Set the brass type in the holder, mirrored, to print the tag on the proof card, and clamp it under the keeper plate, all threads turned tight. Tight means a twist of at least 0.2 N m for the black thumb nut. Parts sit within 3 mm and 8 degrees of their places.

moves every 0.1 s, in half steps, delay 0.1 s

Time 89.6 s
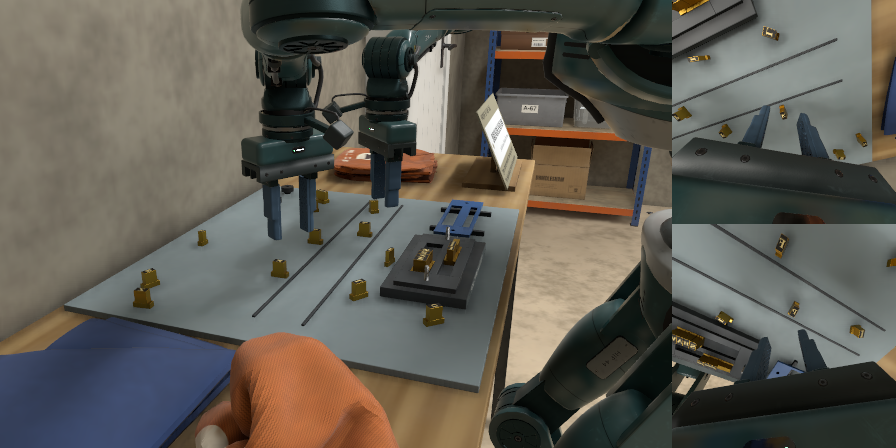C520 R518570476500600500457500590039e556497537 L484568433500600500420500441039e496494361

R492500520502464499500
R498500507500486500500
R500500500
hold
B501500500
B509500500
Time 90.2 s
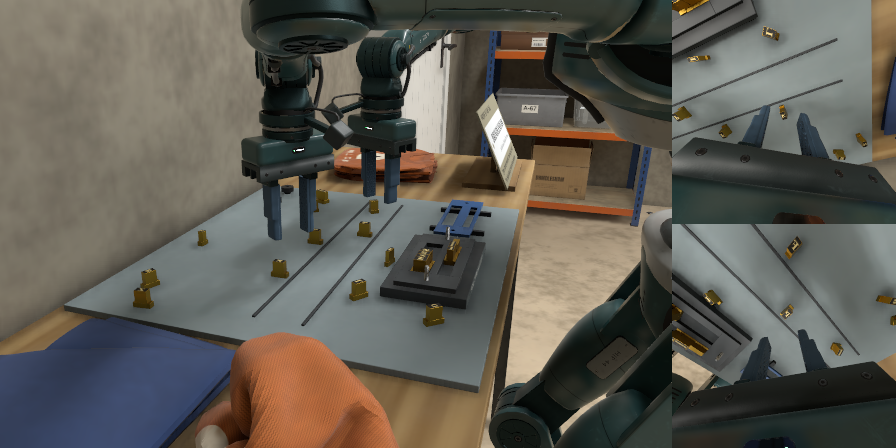C520 R517571479500600500437500578039e558496538 L484568433500600500420500441039e496494361

B522500500
B531501500
B529501500
hold
hold
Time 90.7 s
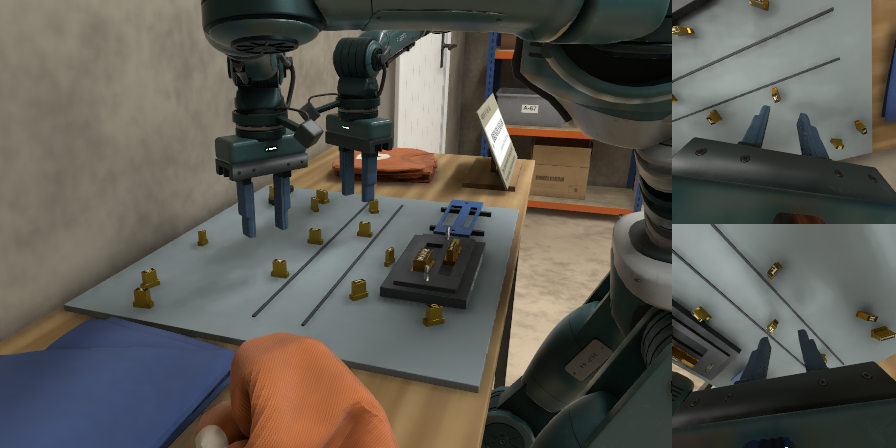C520 R507571482500600500438500578039e548496542 L474568436500600500420500441039e486494365

hold
hold
hold
hold
hold
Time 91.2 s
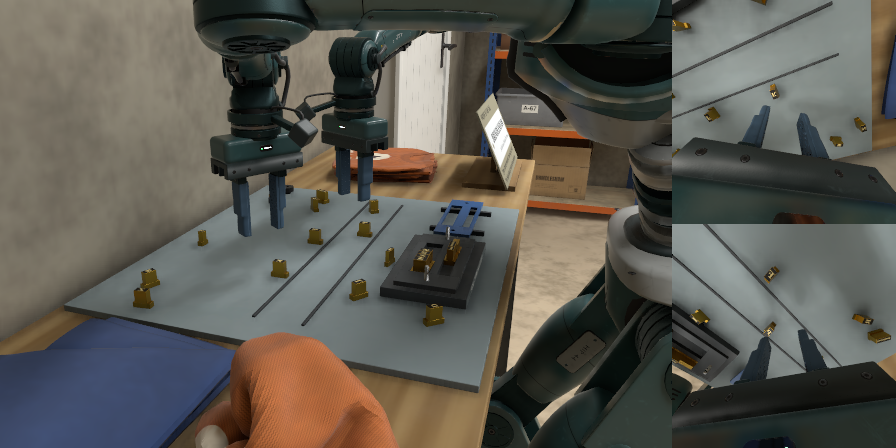C520 R507571482500600500437500578039e547496542 L474568436500600500420500441039e485494365

hold
hold
R496500506500528500500
R492500512500558500500
R488500515500586500500
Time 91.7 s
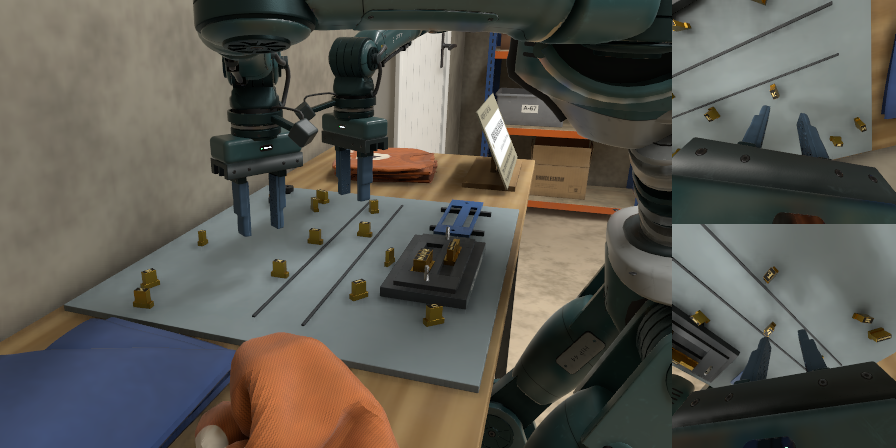C520 R506571483500600500443500582039e547496542 L474568436500600500420500441039e485494365

R485500518500602500500
R484500521500610500500
R484500521500610500500
R484500521500610500500e503498503
R484500521500612500500
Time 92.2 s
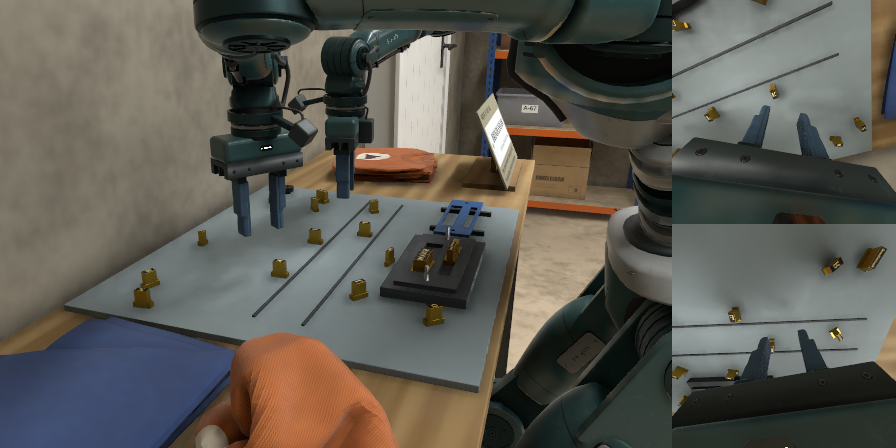C520 R503571487500600500527500596039e549498544 L474568436500600500420500441039e485494365

R484500521500612500500
R484500519500610500500
R486500520500610500500
R486500520500610500500
R484500521500612500500
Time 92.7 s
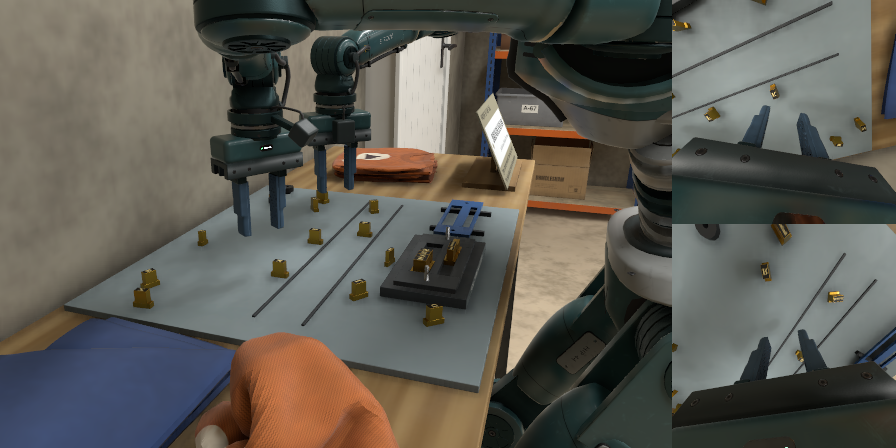C520 R499571493500600500595500530039e550499545 L474568436500600500420500441039e485494365

R484500521500612500500e500500500
R484500521500610500500e503496503
R484500519500610500500
R484500519498610501500
R486500520500612500500
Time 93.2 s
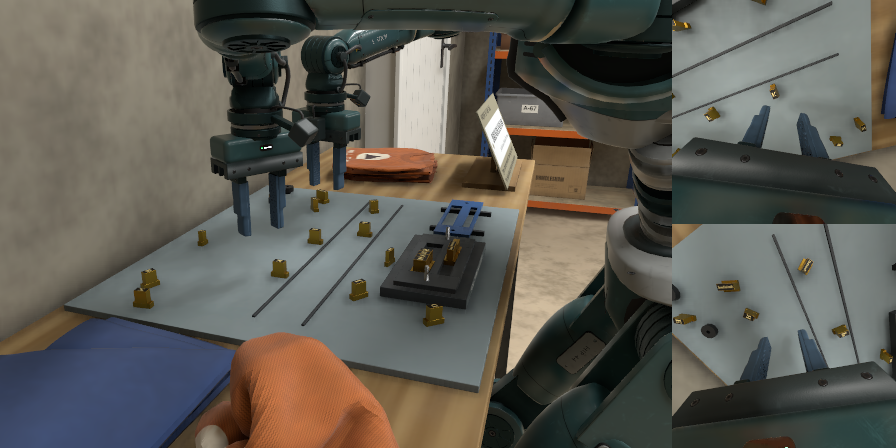C520 R495571498500600500578500437039e551499545 L474568436500600500420500441039e485494365

R486500520500612500500
R484500519500610500500
R484500521500610500500
R484500521500610500500e500498500
R486500520500612500500e500496500
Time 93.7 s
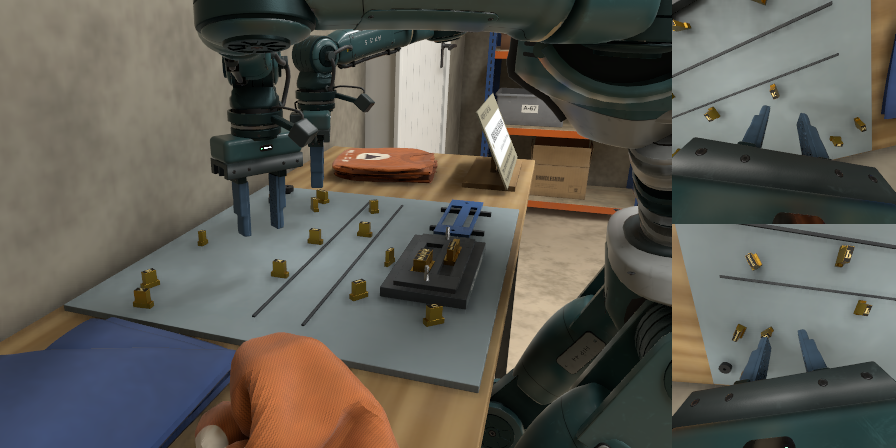C520 R491571503500600500489500401039e551501545 L474568436500600500420500441039e485494365

R484498519500612500500
R484500521499610498500
R484500521499610498500
R486500520500610500500
R485500518500610500500
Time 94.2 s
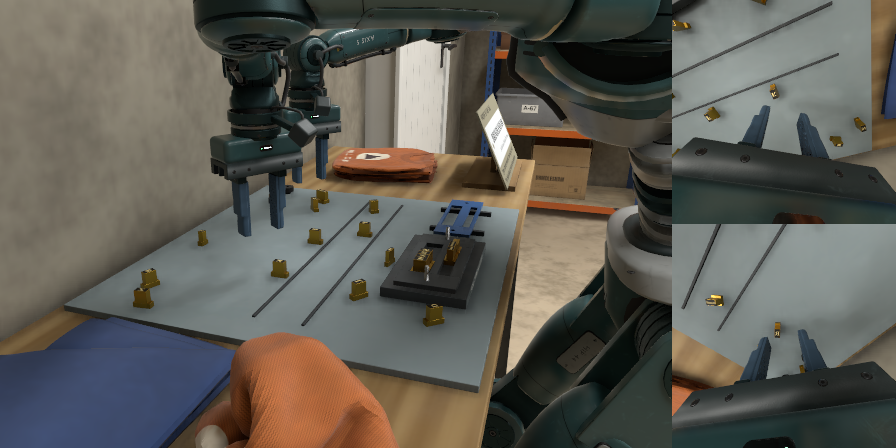C520 R487571509500600500411500455039e551501545 L474568436500600500420500441039e485494365

R484500521500610500500
R484500521500612500500
R486500520500610500500e495494498
R484500521499602498500e497496497
R472500534500574500500e490502491
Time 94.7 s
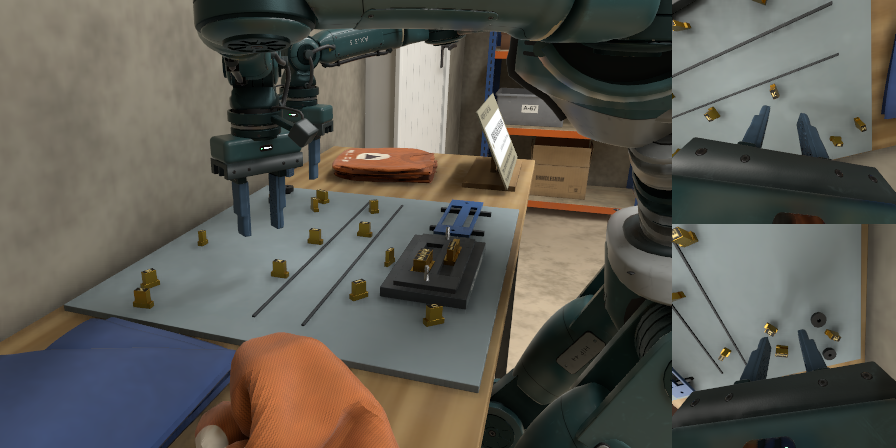C520 R483571514500600500413500550039e550502544 L474568436500600500420500441039e485494365

R460502549500544500500e486502486
R448512568500518500500
R441522577
R455530557500500500500
R477532530
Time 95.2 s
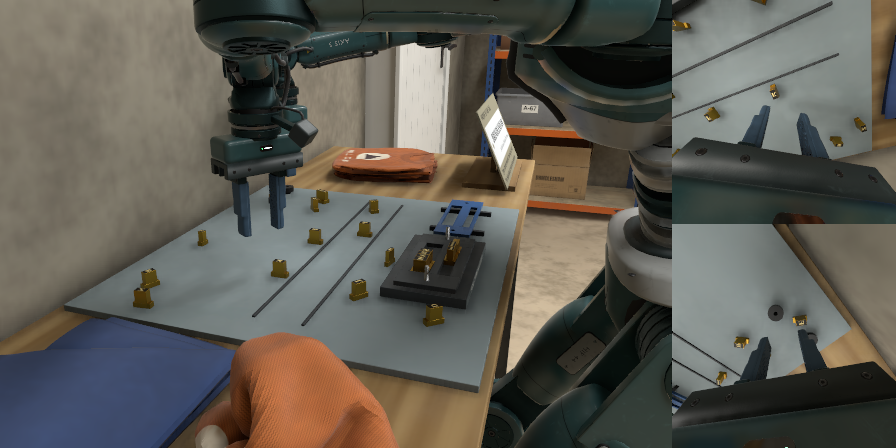C520 R473573528501600500438501578039e545504539 L474568436500600500420500441039e485494365

R493522509
hold
hold
hold
hold
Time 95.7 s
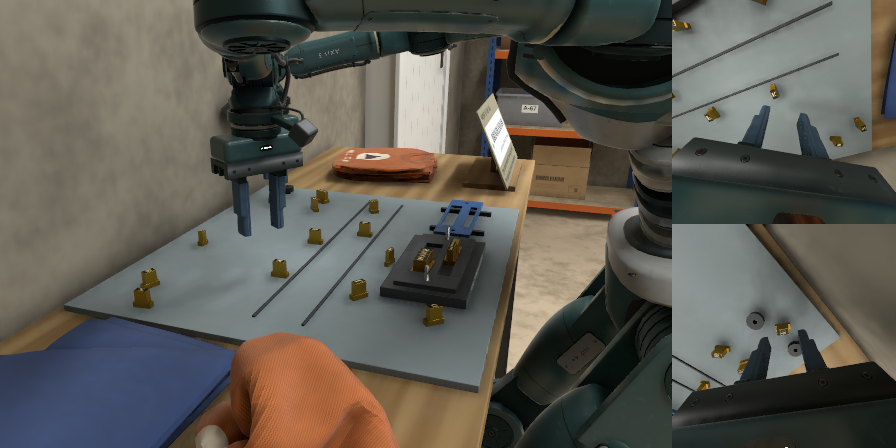C520 R470577532500600500438500578039e543506536 L474568436500600500420500441039e485494365

R500508500500502500487
R502518499500506500500
R501524497500506500500
R502524499500506500500
R502518499500504500500
R500512500500504500500
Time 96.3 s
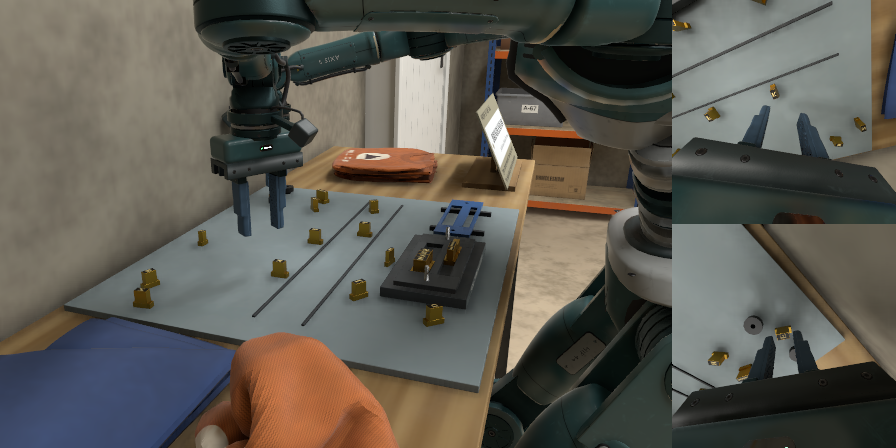C520 R470581532500600500441500580026e542509535 L474568436500600500420500441039e485494365

hold
R500502500500500500487
hold
hold
hold
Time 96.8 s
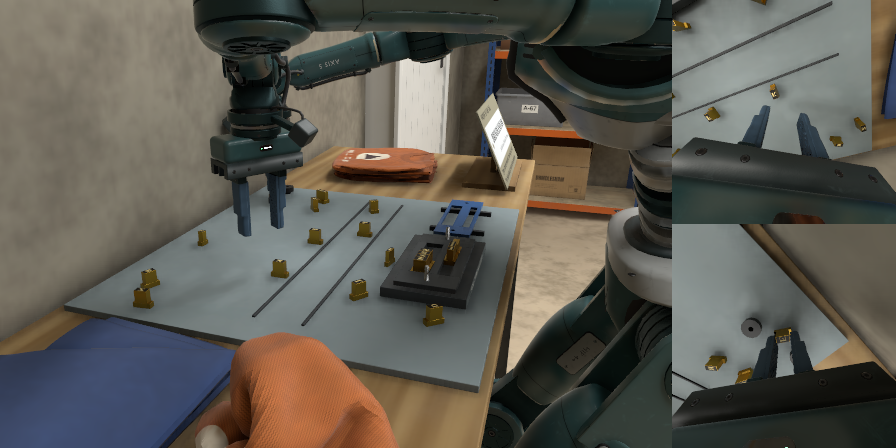C520 R470583532500600500442500581017e542509535 L474568436500600500420500441039e485494365

hold
R500500500500500500495
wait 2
R499472498
R501448497500496500500
R506440493500474500500
R512454485500448500500
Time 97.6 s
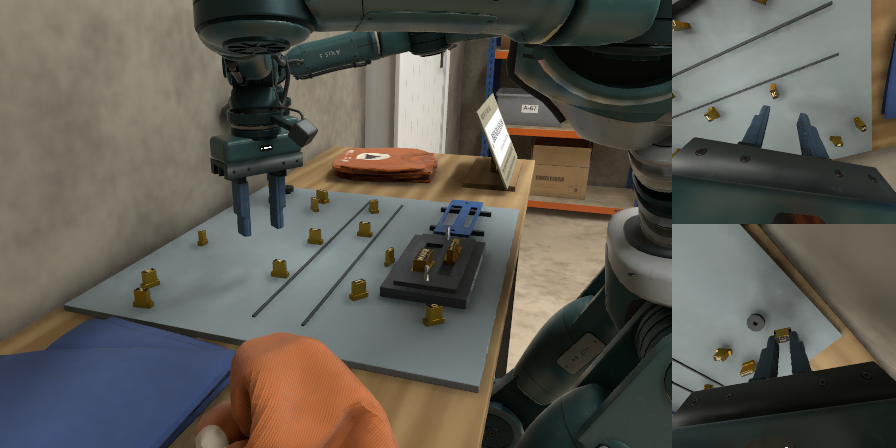C520 R470576532500600500440500580016e543507536 L474568436500600500420500441039e485494365

R519466472500420500500
R527472462500400500500
R534480453500390500500
R535490451500388500500
R537496450500388500500
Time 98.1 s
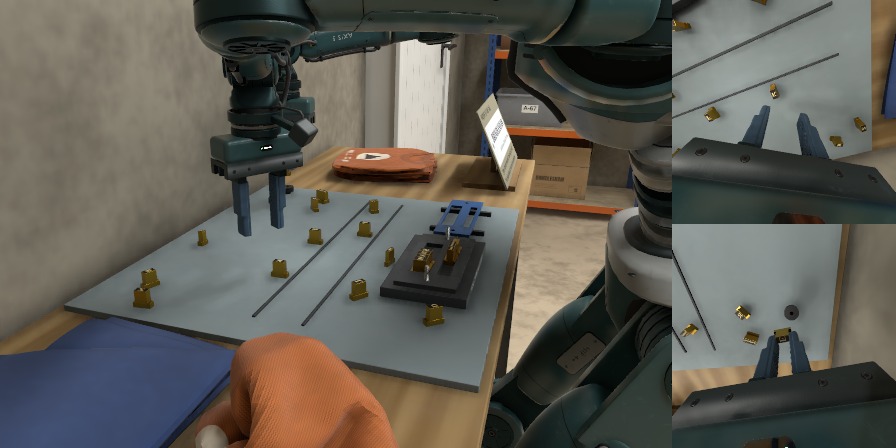C520 R476569522500600500401500512016e547502541 L474568436500600500420500441039e485494365

R535498451500388500500
R535500451500388500500
R536500448500388500500
R536500448500388500500e507492506
R534500449500388500500e503490503
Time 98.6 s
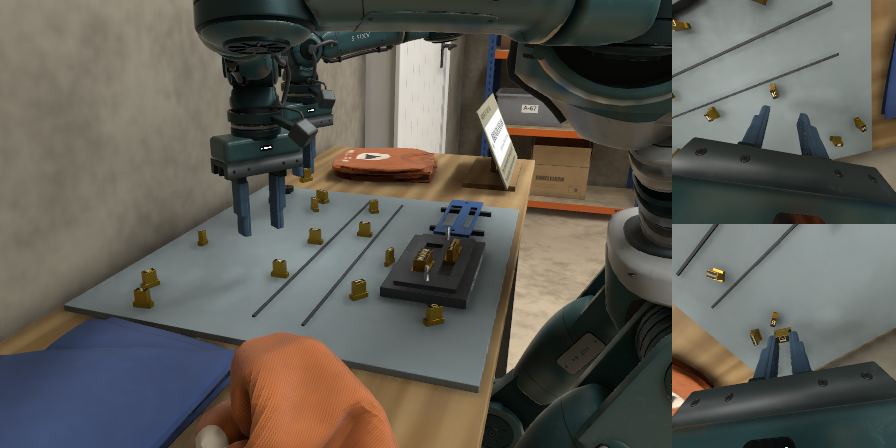C520 R486568509500600500437500422016e550501544 L474568436500600500420500441039e485494365

R535500451500388500500e500496500
R536500448500388500500e500496500
R536502448500388500500
R534500449499388498500
R535500451499388498500
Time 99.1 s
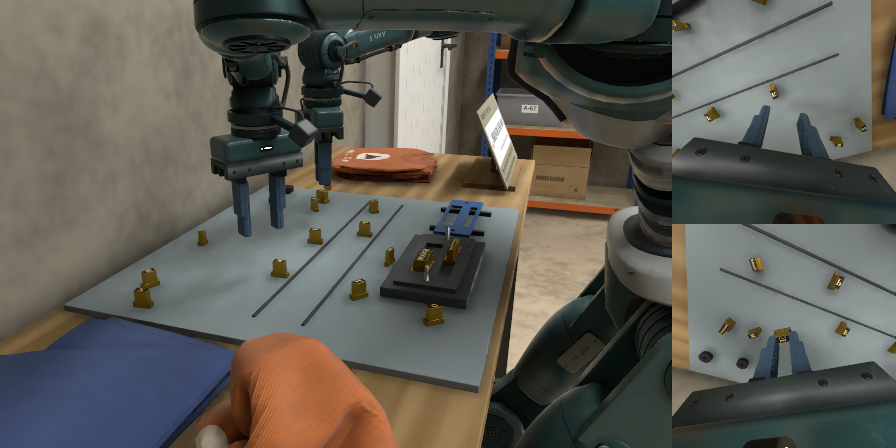C520 R495568496500600501532501405016e550500544 L474568436500600500420500441039e485494365

R537500450500388500500
R536500448498388501500
R534500449498388501500e487492488
R534500449500388500500
R537498450500390500500
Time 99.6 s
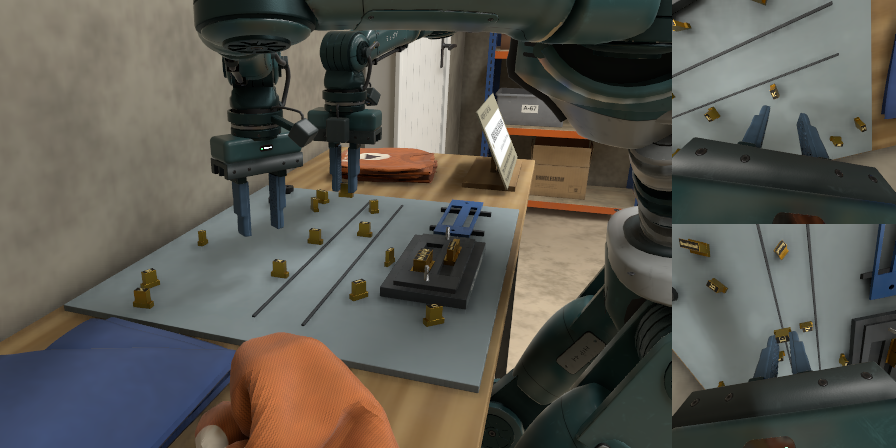C520 R504569483500600500597500476016e548499542 L474568436500600500420500441039e485494365

R537500450500388500500
R537500450500388500500
R536500448500388500500
R534500449500388500500
R534500449500388500500e474488469
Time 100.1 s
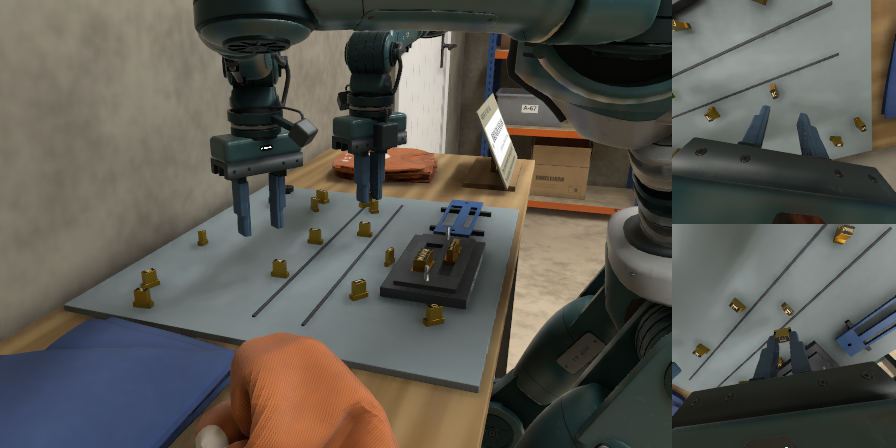C520 R513568469500600500572500569016e543498537 L474568436500600500420500441039e485494365

R535500451500388500500
R535500451500390500500
R536498448500388500500
R536500448500388500500
R537502450500388500500
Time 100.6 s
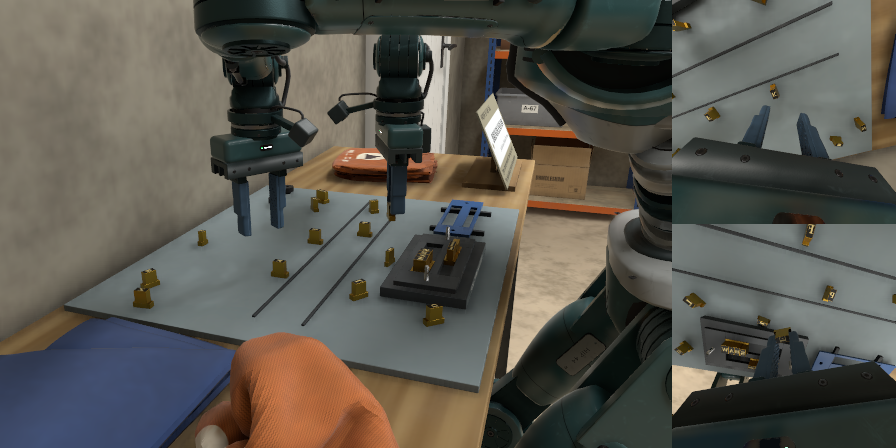C520 R522568456500600500480500598016e536497529 L474568436500600500420500441039e485495365

R535504451500388500500
R533506451500392500500e474492452
R529512457500410500500
R522520468500432500500
R515532482497462499500
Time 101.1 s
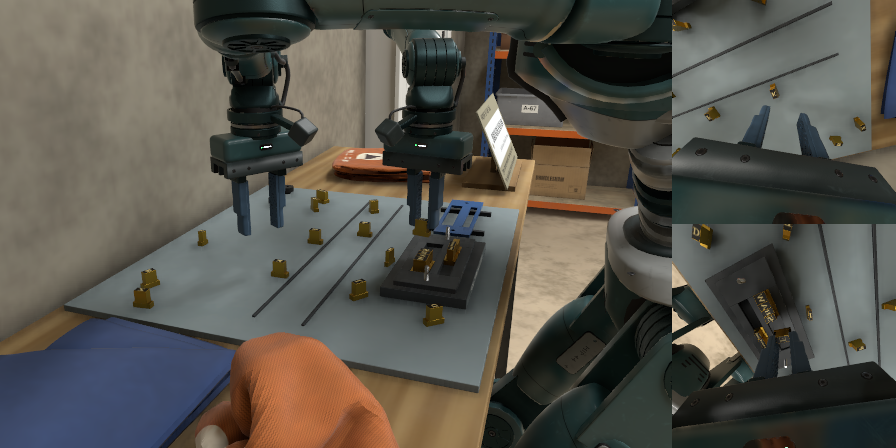C520 R530570444500600500411500545016e530496517 L474568436500600500420500440039e485494365

R505536492
R501526497
R500510500
hold
hold
hold
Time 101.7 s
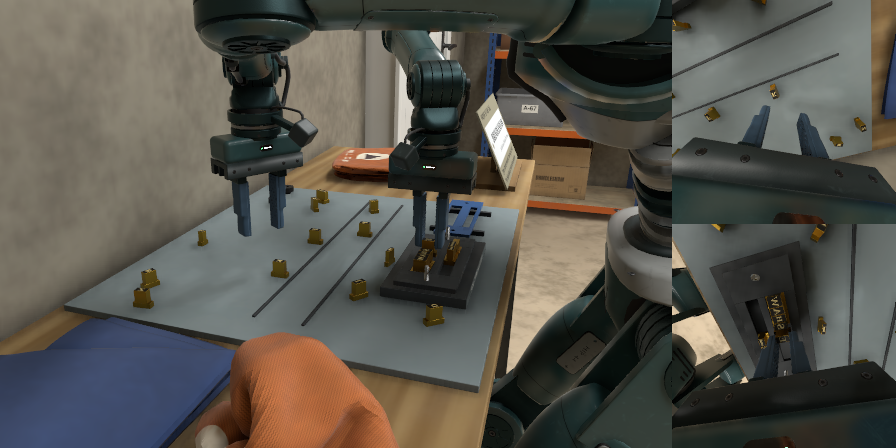C520 R532576442500600499406501535016e529500514 L474568436500600500420500441039e485494365

R498500501
R497502499
R499506496
R499508498
R500508500
R500510500
